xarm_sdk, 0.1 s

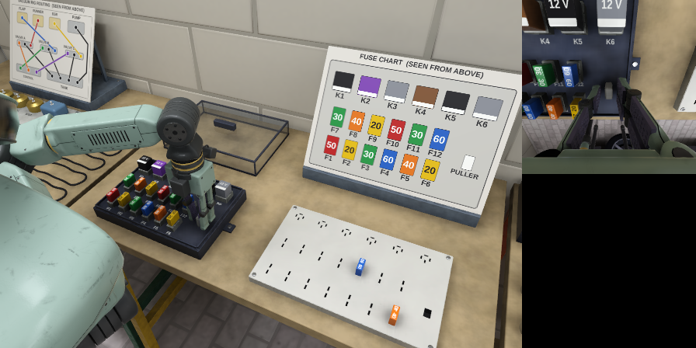R 527 20 44, -1 0 -100, 2 -100 0, 26. Base. Camera 80 -411 675, 65 39 -65, 47 -88 -5
arm.set_servo_cartesian([526.6, 19.7, 44.4, 179.9, 0.3, 1.0])
arm.set_gripper_position(185)
base.move(0.0, 0.0, 0.0)

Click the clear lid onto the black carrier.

arm.set_servo_cartesian([526.6, 19.7, 48.4, 179.9, 0.3, 1.0])
base.move(0.1, 0.0, 0.0)
